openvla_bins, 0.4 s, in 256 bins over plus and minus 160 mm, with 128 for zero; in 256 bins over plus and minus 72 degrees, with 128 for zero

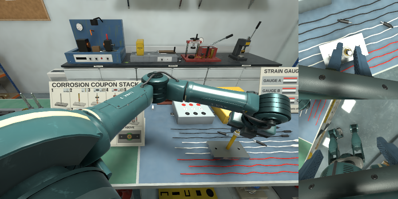R 292 10 73, 0 83 56, 72 39 -57, 110. L 346 121 470, 24 48 85, 87 29 -41, 23. Base. Head 44 34. Camera 499, 0 -83 -56

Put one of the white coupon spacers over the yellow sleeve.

128 128 128 128 128 128 255 128 168 154 128 128 128 33 128 128 128 128 128
